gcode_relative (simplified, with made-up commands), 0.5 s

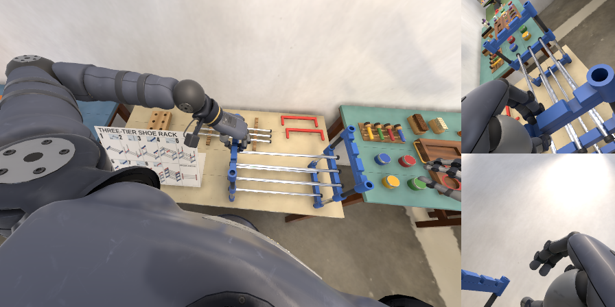R 477 -393 394, 40 77 -50, 23 44 87, 36, tips 15 21 124, 24 72 126, 6 72 125, -10 40 66, -21 40 60. L 353 128 347, 2 -2 -100, -34 94 -2, 12, tips 15 -34 124, 24 -61 125, 6 -61 125, -10 -43 56, -22 -41 51. Base. Head 25 63. Camera 107 27 821, 41 19 -89, 42 -91 0

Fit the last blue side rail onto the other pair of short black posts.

T1 G91 G1 X0.0 Y0.0 Z0.0 A0.0 B0.0 C0.0 S35.9
T2 G91 G1 X2.4 Y-0.7 Z-0.7 A-1.1 B2.3 C0.0 S0.0
